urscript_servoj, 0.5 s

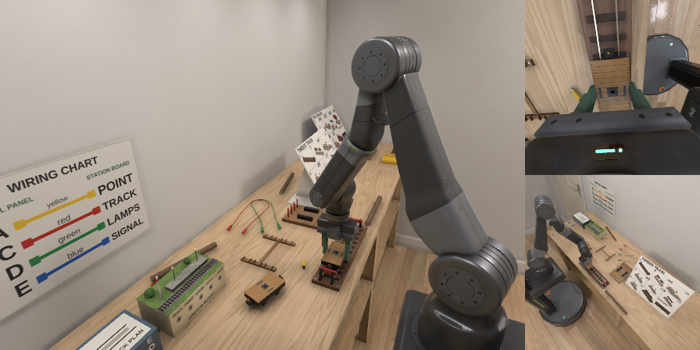R joints 19 36 112 0 31 71, 378 -180 59, 0 0 -100, -100 -1 0, 58. Torso joints 479. Base. Camera 149 589 651, 49 -79 -38, -86 -51 -6
servoj([0.3348, 0.6310, 1.9611, -0.0025, 0.5479, 1.2311])
rq_move(121)
set_torso([0.479])
set_base([0.000, 0.000, 0.0000])

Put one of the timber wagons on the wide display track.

servoj([0.3319, 0.6394, 1.9629, -0.0021, 0.5368, 1.2334])
rq_move(145)
set_base([0.000, 0.000, -0.0006])
